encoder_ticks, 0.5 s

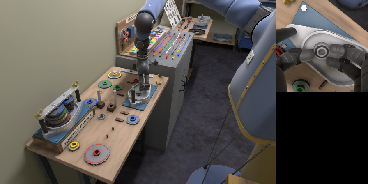R joints 113 37 -120 125 -68 7 65, 612 -175 42, -3 -1 -100, -32 95 0, 24, tips 0 -26 159, 15 22 161, -15 19 160. Torso joints 645. Base. Camera 468 725 656, 15 -80 -58, -98 -19 0
3334,2471,679,3467,1277,2132,2793,24,0,-26,159,15,22,161,-15,19,160,645,0,0,2048

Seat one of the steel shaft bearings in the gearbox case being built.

3334,2471,678,3466,1277,2132,2791,37,0,-34,160,15,28,161,-15,25,160,644,0,0,2048
